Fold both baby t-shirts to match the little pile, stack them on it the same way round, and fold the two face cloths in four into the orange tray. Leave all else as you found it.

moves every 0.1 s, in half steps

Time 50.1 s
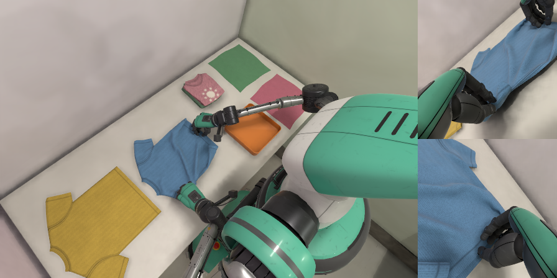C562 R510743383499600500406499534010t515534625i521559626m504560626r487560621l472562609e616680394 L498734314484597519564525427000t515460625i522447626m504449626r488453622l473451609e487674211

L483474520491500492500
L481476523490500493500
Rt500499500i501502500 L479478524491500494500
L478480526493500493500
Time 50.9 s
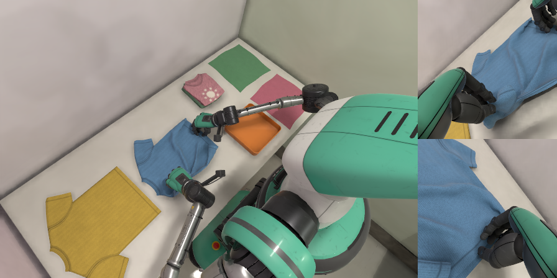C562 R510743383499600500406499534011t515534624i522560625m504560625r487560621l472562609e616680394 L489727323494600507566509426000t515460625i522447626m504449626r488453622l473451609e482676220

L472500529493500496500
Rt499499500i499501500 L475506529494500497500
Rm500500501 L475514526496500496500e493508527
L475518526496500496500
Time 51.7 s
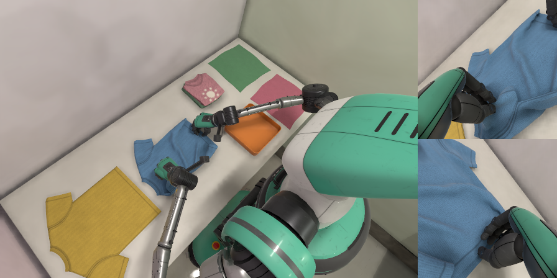C562 R510743383499600500406499534011t515534625i521560625m504559626r487560621l472562609e616680394 L480733333501600500566499425000t515460625i522447626m504449626r488453622l473451609e480681230

L486526514
L489524512
Ri501500500 L493522507
Rm499501500 L497516506
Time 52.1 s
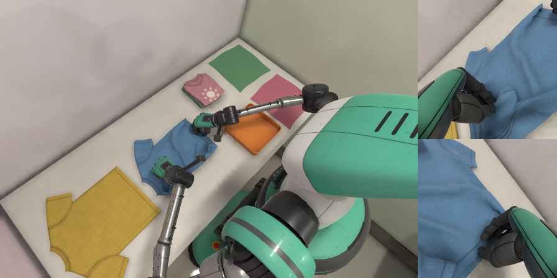C562 R510743383499600500406499534010t515534625i521560626m504559626r487560621l472562609e616680394 L477738335501600500566499425000t515460625i522447626m504449626r488453622l473451609e481683232

L497508503
Rt500498500
Rm500501500
L500500500
hold
Ri500501500m501501500
L500502500
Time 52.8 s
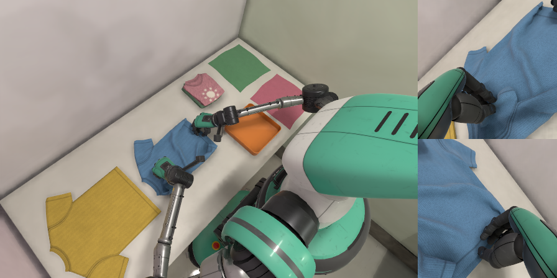C562 R510743383499600500406499534011t515534624i521559626m504560625r487560621l472562609e616680394 L477739336500600500566500425000t515460625i522447626m504449626r488453622l473451609e481684232

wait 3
Ri499500500
hold
R503500500
R501488499500498497500m499500501
R501470499501494499500
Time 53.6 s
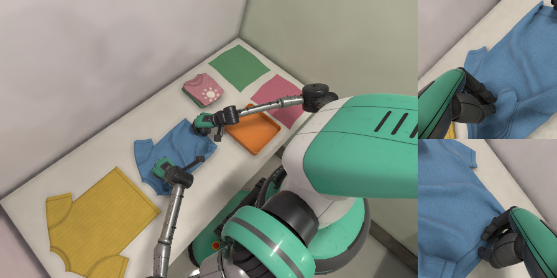C562 R510743383500600500406500533012t515533624i520560625m504560625r487560621l472562609e616679394 L477739336501600500566500425000t515460625i522447626m504449626r488453622l473451609e481684232

R501454496501492499500t500499500m500499500 L499500501
R504450490499492499500t500501500i501500500
R507456479499490499500 L499502501
R512464467500488500500 L499502501
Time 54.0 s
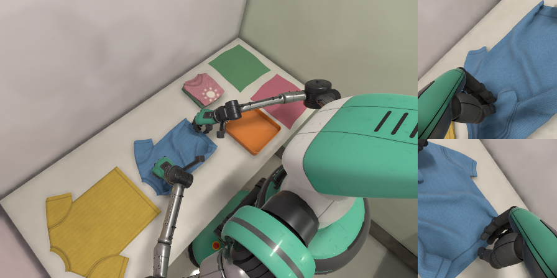C562 R511734381500600500404500528011t515533625i521560625m504560625r487560621l472562609e617676396 L477739336500600500566500425000t515460625i522447626m504449626r488453622l473451609e481684232

R520470450500488500500 L499502501
R526476439499488499500 L499502501
R529482433499488499500 L499502501
R526492433500490500500 L499502501
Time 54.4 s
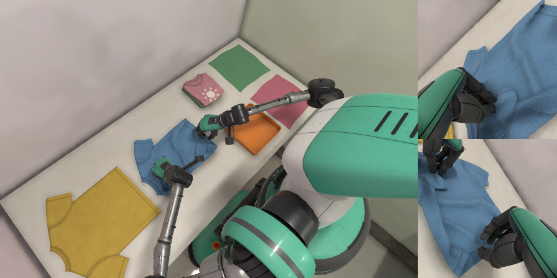C562 R516728370500600500402500519011t515534625i521560625m504560625r487560621l472562609e620675396 L476740336500600500566500425000t515460625i522447626m504449626r488453622l473451609e481684233

R523502436500494500500e501508496 L499502504
R517514442e496512493
R513524449 L499504501
R511532455
